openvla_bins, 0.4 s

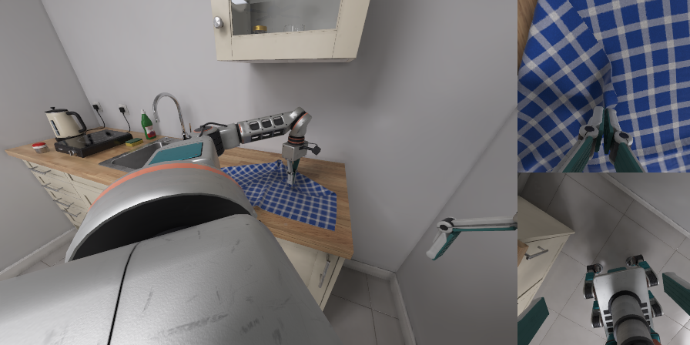R 316 171 219, 0 86 51, 41 47 -78, 144. L 146 34 775, 0 86 51, -72 35 -60, 2. Camera 1391, 0 -86 -51

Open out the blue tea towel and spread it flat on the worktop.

128 128 128 128 128 128 255 150 91 120 157 148 121 0
